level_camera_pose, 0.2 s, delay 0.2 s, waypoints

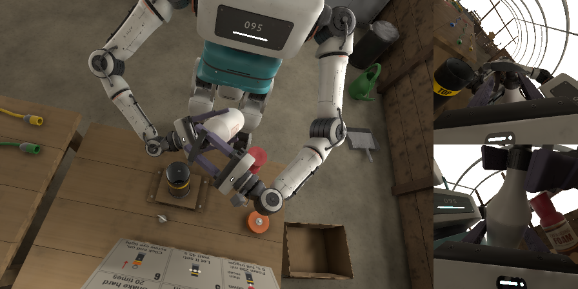R 122 624 348, 90 -41 15, 38 56 -74, 85. L 11 578 273, -76 0 65, 33 -86 38, 68. Base. Camera 845, 12 91 41, 99 -13 0
R531656337590459515538556426085 L503645318424500565533414538068 B500500500

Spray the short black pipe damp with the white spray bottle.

R530656337590460515537556426079 L503644319424500565533413538078
